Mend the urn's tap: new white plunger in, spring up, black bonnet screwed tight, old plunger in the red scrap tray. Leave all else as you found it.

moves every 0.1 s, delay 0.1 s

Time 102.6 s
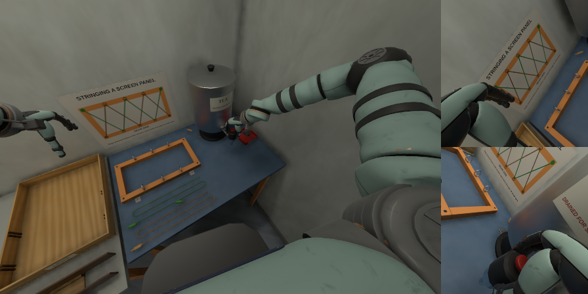C552 R516627369500600500423500564040t513513604i520566605m506566605e579534324 L397577315500600500530500405081t513510603i518411604m503410605e367544229 E483549

R500499498500502500500t499500500i500499500m500499500
R500500497499513500500t501508499i499497500m500497499
R501499498499526500500t502515498i499494499m499494498
R502498500501534500500t502519496i499492498m499490497
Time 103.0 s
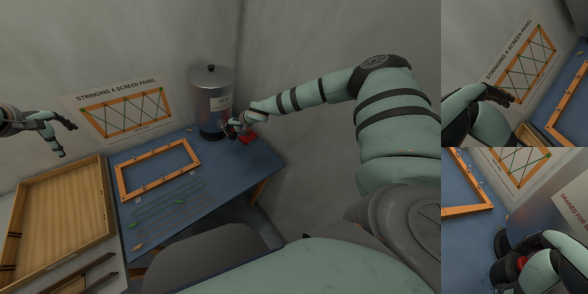C552 R516627369501600499438501578037t513515604i520564605m506565605e583539323 L397577315500600500530500405081t513510603i518411604m503410605e367544228 E483549

R501498500501542500500i499491498
R501498500501550500500t501518496i499490498m500488497
R501498500501553500500
R501498499501554500500
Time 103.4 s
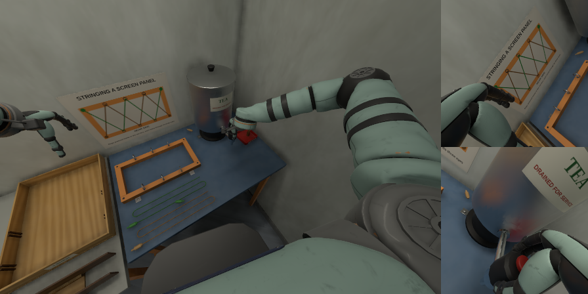C552 R516627369500600499495501600036t514516604i520563605m505564605e580544325 L397577315500600500530500405081t513510603i518411604m503410605e367544229 E483549

R501498499501554499500t500519495
R501498499500554499500
R501498499500554499500
R501498498500551499500
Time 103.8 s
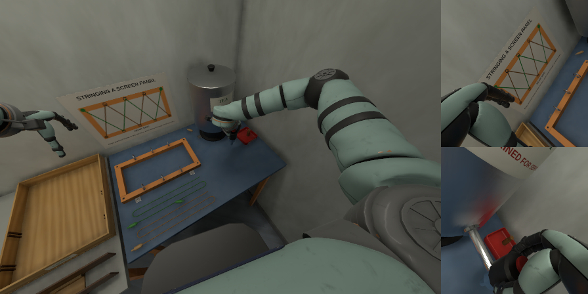C552 R517627369500600500578500563035t514515604i520563605m506563605e559547329 L397577315500600500530500405081t513510603i518411604m503410605e367544228 E483549

R501498498500532500500
R501498498500511500500
hold
hold
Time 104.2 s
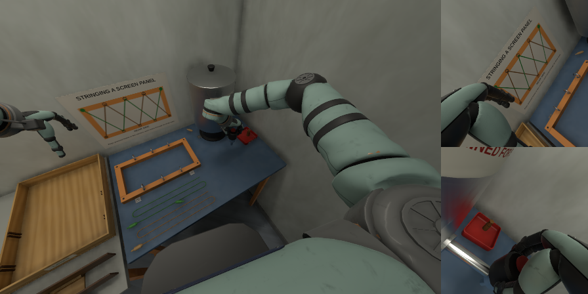C552 R516627369500600500593500537035t514515604i520563605m506563605e553549329 L397577315500600500530500405081t513510603i518411604m503410605e367544228 E483549

Rt500516497i499493499m500492498
Rt500506499i500497499m500497499
Rt500499500i500501500m500501500
R501498499500496500500i500501500m500501500
R501498499500478500500t500498500i500501500m500501500
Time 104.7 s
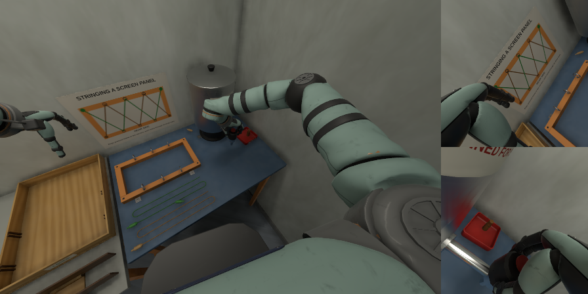C552 R516627369500600500592500538038t514514604i521565605m506565606e553549329 L397577315500600500530500405081t513510603i518411604m503410605e367544228 E483549

R501498499500459500500t499498500i500502500m500502500
R502498499500449500500t499495500i500505500m500505500
R502499499500447500500e539496495
R501499499500446501500t499497500i499503500
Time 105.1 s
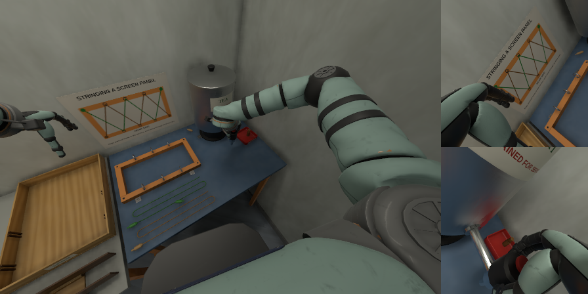C552 R516627369501600500552500586045t514511604i521568605m506568606e563545329 L397577315500600500530500405081t513510603i518411604m503410605e367544229 E483549

R501499500499446501500m500501500
R502499500499446500500
R502499499500448501500
R501499499500455502500
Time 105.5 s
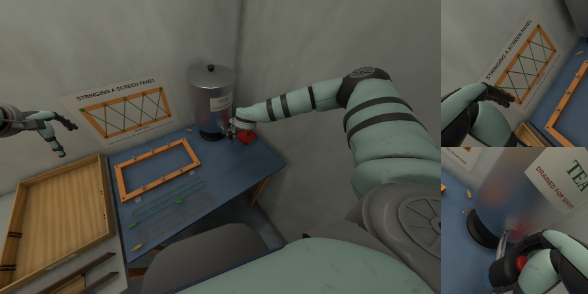C552 R516627369501600500472501596049t513509604i520570605m506570606e580543325 L397577315500600500530500405081t513510603i518411604m503410605e366544229 E483549

R501499499499462501500
R500499499499466501500e484475504
R500497501500478502500
R501495502501493501500
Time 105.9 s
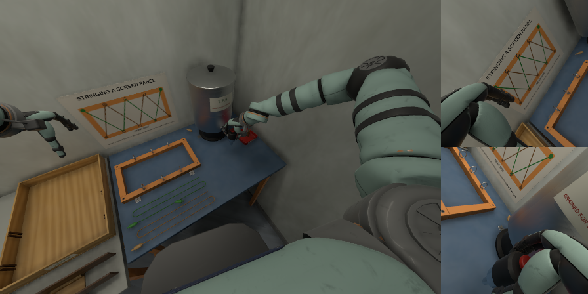C552 R516628369500600499425501566049t513509604i520570605m506570606e581538323 L397577316500600500530500405081t513510603i518411604m503410605e366544229 E483549

R501498500
R501499499500500500500
hold
hold
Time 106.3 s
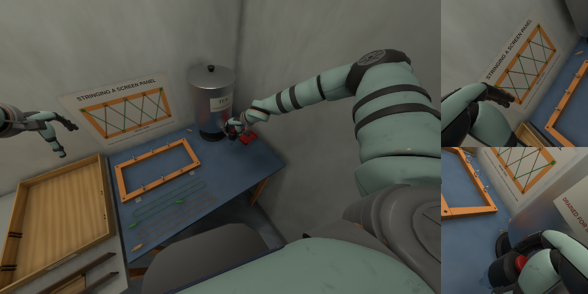C552 R516627370500600500423500564049t513509604i520570605m506570606e580535324 L397577315500600500530500405081t513510603i518411604m503410605e367544229 E483549

hold
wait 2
R500499498
hold
R500499498
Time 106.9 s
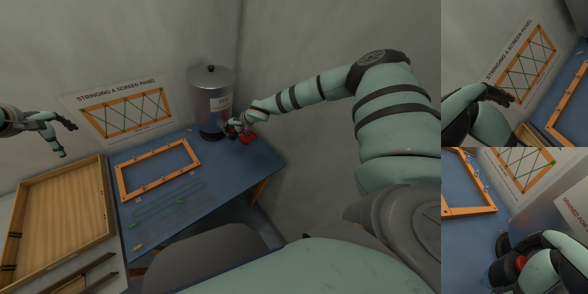C552 R516627369500600500423500564049t513509604i520570605m506570606e580535324 L397577315500600500530500405081t513510603i518411604m503410605e367544229 E483549

hold
hold
Rt500505500i500495500m500495500
Rt500506500
Ri500495500m500495500
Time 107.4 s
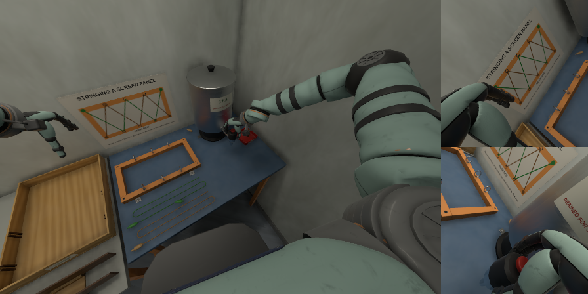C552 R516628369500600500423500564045t513511604i520568605m506568606e580535324 L397577315500600500530500405081t513510603i518411604m503410605e367544229 E483549

R501498499t500504500i500495500m500494500
Rt500499500i500495500m500494500
R500499498500502500500t500502500i500499500m500498499
R501500497500514500500t500511498i500497499m499496498
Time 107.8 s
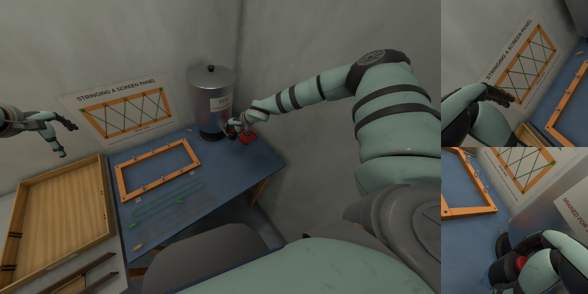C552 R516627369500600500423500564039t513513604i520564605m506564606e580535324 L397577315500600500530500405081t513510603i518411604m503410605e367544229 E483549

R502499498500527500500t501519497i499494499m499493497
R502498500501535500500t502519496i499492499m499490497
R501498500501543500500t502518496i499490498m500488497
R501499500500551500500e478508509
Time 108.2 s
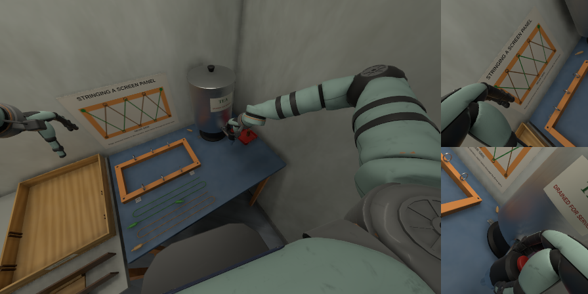C552 R516628369500600499450501587036t514516604i520564605m505565605e584542323 L397577315500600500530500405081t513510603i518411604m503410605e366544229 E483549

R501498500500554500500t500517496
R501498499501554500500t499518496
R501498499501554499500
R501498499500554499500
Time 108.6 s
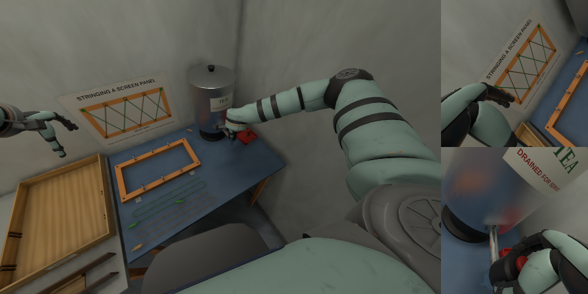C552 R516628369499600500538500593036t514515604i520563605m506564605e568546328 L397577315500600500530500405081t513510603i518411604m503410605e367544229 E483549

R501498498500554499500
R501498498500550499500
R501498497500530500500
R501498497500510500500
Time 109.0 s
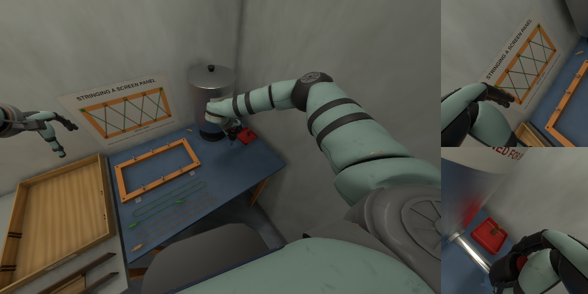C552 R516628369500600500589500546035t514515604i520563605m506564605e555549329 L397577315500600500530500405081t513510603i518411604m503410605e367544228 E483549

hold
hold
R501498498500500500500
hold
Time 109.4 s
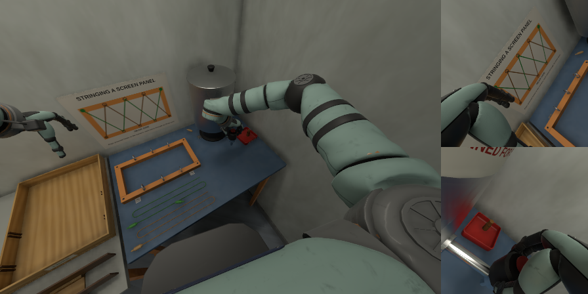C552 R516628369500600500593500537036t514515604i521563605m506564605e553549329 L397577315500600500530500405081t513510603i518411604m503410605e367544228 E483549

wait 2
Rt500516497i499493499m499491498
R501498498500498500500t500507499i499497500m500496499
Rt500499500i500501500m500501500
R501498498500495500500
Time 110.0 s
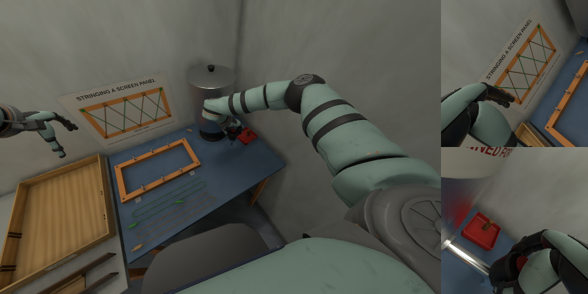C552 R516628369500600500593500537036t514515604i521563605m506564605e553549329 L397577315500600500530500405081t513510603i518411604m503410605e367544228 E483549

R501498498500478500500t499498500i500501500m500501500
R501498499500458500500t499498500i500502500m500502500
R501499499500449500500t499495500i500504500m500504500
R501499499499447500500i500505500m500504500
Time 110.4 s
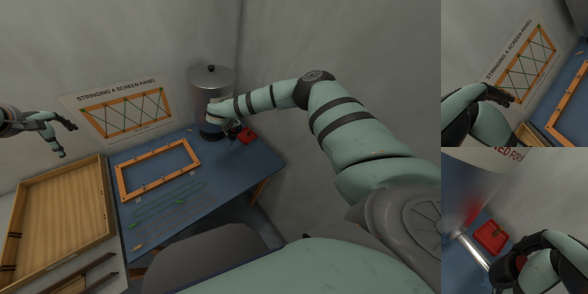C552 R516628369500600501575500566041t514513605i521566605m506566605e559547329 L397577315500600500530500405081t513510603i518411604m503410605e367544228 E483549

R501499500499446500500t499497500e542497492
R501499500500445501500i499501500
R502499499500445501500
R502499498499447501500
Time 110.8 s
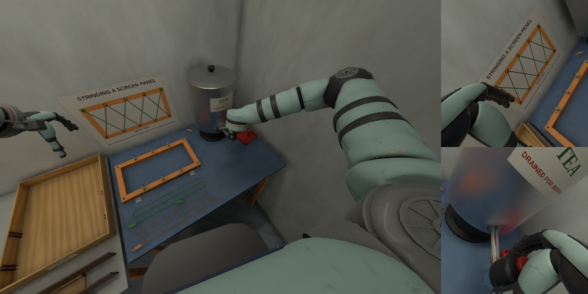C551 R516628370501600500503500600049t513509605i520570605m506570605e576544326 L397577316500600500530500405081t513510603i518411604m503410605e367544229 E483549

R501498499499453501500
R500498499500459501500
R500498499500465501500e486475503
R500497501500480502500
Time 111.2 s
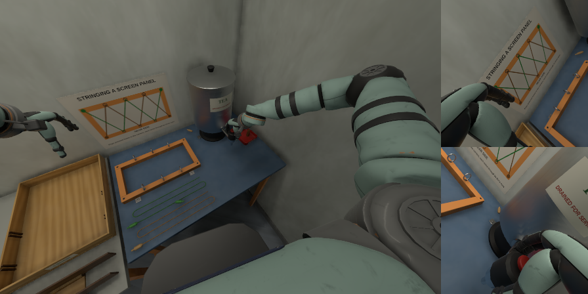C551 R516628369501600499431501572049t513509605i520570605m506570605e581537324 L397577316500600500530500405081t513510603i518411604m503410605e366544229 E483549

hold
R501498499
hold
hold
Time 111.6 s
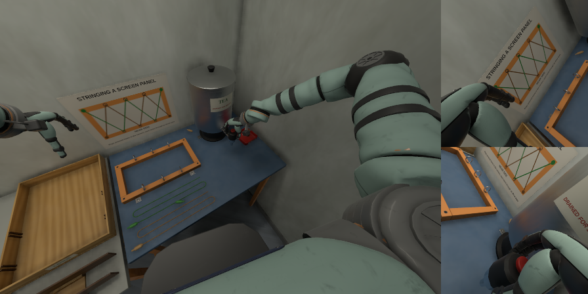C552 R516628369500600499423500564049t513509605i520570605m506570605e580535324 L397577316500600500530500405081t513510603i518411604m503410605e367544229 E483549

Rt500501500m500499500
Rt500505500i500495500m500495500
hold
Rt500505500i500495500m500495500
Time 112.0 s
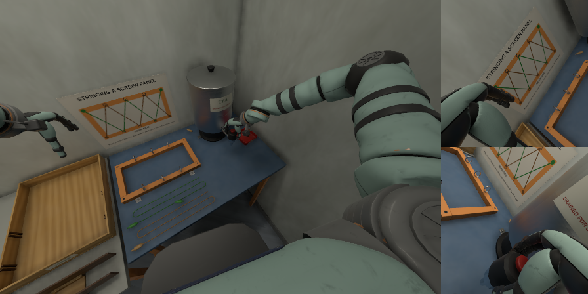C551 R516628369500600499423500564044t513511605i520567605m506567606e580535324 L397577316500600500530500405081t513510603i518411604m503410605e366544229 E483549

Rt500504500i500495500m500495500
Rt500501500i501500500m500499500
R501499498500502500500t500506499i500497500m500497499
R501500497500514499500t501514498i499494499m499493498
R501499498500527499500t501519496i499491498m499490497
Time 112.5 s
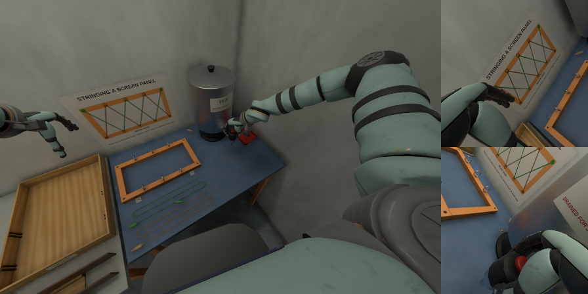C552 R516628369500600499424500565039t513514605i520565605m506565606e580536324 L397577316500600500530500405081t513510603i518411604m503410605e367544229 E483549

R501498500501535500500t503517496
R501499500501543500500t502518496i499489498m500488497
R500499500501551500500
R500498499501554500500e466504512
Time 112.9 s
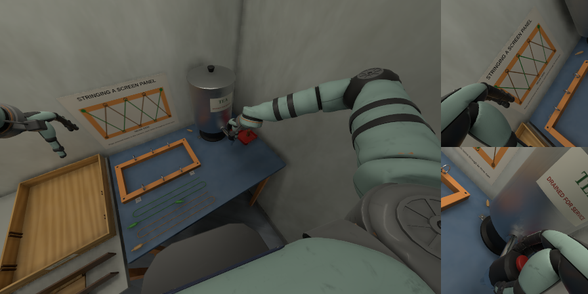C551 R516628370500600499476501597036t513516604i521564605m505564605e580545325 L397577316500600500530500405081t513510603i518411604m503410605e366544229 E483549

R501498499501554500500
R501498499501554500500
R501498499500555499500
R501498499500555499500
